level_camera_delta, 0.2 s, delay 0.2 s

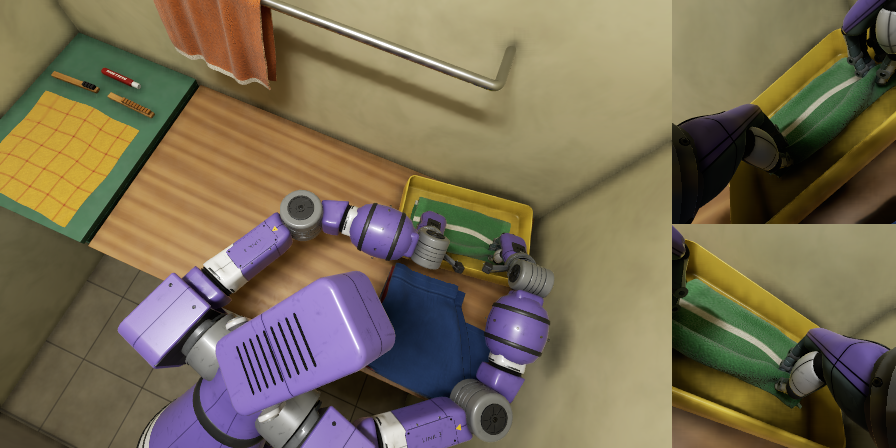R 480 943 249, 0 100 1, 36 0 93, 3, tips 15 40 124, 21 57 126, 4 58 126, -12 51 122. L 300 942 296, 0 100 0, -42 0 -91, 3, tips 16 -40 125, 20 -58 126, 4 -58 125, -12 -51 122. Base. Camera 987, 5 94 33, 100 -5 0

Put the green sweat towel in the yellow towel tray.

R500503500499500500513t500490499i500508499m500508499r500514500 L500503499500500500513t499510499i501493499m500492500r500487500 B500500500
